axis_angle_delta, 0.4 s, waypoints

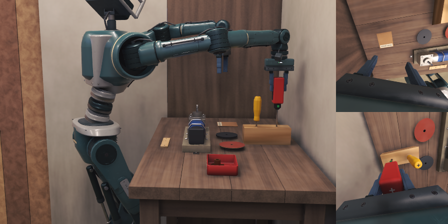R 617 -368 231, 1 0 -100, -87 49 -1, 42. L 582 2 279, 0 -1 -100, -78 -62 0, 78. Base. Camera -504 -1701 448, 42 89 -18, 91 -42 0

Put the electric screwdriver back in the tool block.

right position: 0.0 0.0 -4.3; rotation: 0.22 0.95 -0.24 0.2; gripper: 3.2
left position: 0.0 0.0 0.0; rotation: -0.07 -0.14 -0.99 0.3
base: 0.0 0.1 0.0
